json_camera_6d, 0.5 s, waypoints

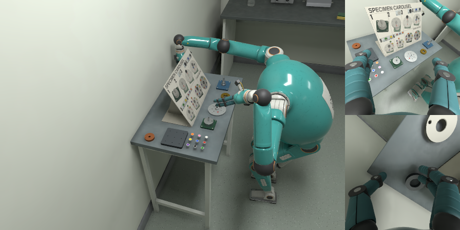R 64 -320 1981, 9 75 66, 41 57 -71, 68, tips 0 -43 146, 12 42 146, -12 42 146. L 271 -92 1324, -37 -9 92, 83 -48 28, 126, tips 0 75 145, 12 -74 147, -12 -74 147. Base. Camera 1143, -8 -74 -67
{"right": {"position": [0.064, -0.320, 1.981], "rotation": [0.907, -0.335, 0.256, 0.412, 0.571, -0.711], "gripper": 0.068, "thumb": [0.000, -0.043, 0.146], "index": [0.012, 0.042, 0.146], "middle": [-0.012, 0.042, 0.146]}, "left": {"position": [0.271, -0.092, 1.324], "rotation": [-0.417, -0.872, -0.256, 0.830, -0.480, 0.285], "gripper": 0.126, "thumb": [0.000, 0.075, 0.145], "index": [0.012, -0.074, 0.147], "middle": [-0.012, -0.074, 0.147]}, "base": [0.000, 0.000, 0.000]}

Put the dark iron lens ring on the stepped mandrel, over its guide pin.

{"right": {"position": [0.061, -0.307, 1.980], "rotation": [0.906, -0.331, 0.264, 0.415, 0.574, -0.706], "gripper": 0.065, "thumb": [0.000, -0.042, 0.146], "index": [0.012, 0.041, 0.146], "middle": [-0.012, 0.041, 0.146]}, "left": {"position": [0.271, -0.092, 1.324], "rotation": [-0.416, -0.872, -0.257, 0.830, -0.480, 0.285], "gripper": 0.126, "thumb": [0.000, 0.075, 0.145], "index": [0.012, -0.074, 0.147], "middle": [-0.012, -0.074, 0.147]}, "base": [0.000, 0.000, 0.000]}
